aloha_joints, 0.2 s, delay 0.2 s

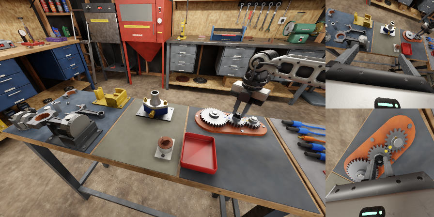R joints 101 62 -103 85 -84 88 78, 476 -385 66, 0 0 -100, -83 -56 0, 21. L joints 27 81 37 136 -66 90 31, 299 259 327, 67 -43 -61, -47 -88 10, 110. Torso joints 350. Base. Head -9 37. Camera 126 -13 394, 79 -12 -60, -15 -99 0
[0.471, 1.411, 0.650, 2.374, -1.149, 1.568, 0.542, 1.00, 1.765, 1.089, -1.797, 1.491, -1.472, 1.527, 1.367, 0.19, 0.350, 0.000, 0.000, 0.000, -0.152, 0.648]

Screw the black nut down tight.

[0.472, 1.411, 0.650, 2.375, -1.149, 1.568, 0.542, 1.00, 1.763, 1.096, -1.794, 1.495, -1.474, 1.524, 2.313, 0.11, 0.350, 0.000, 0.000, 0.000, -0.149, 0.649]
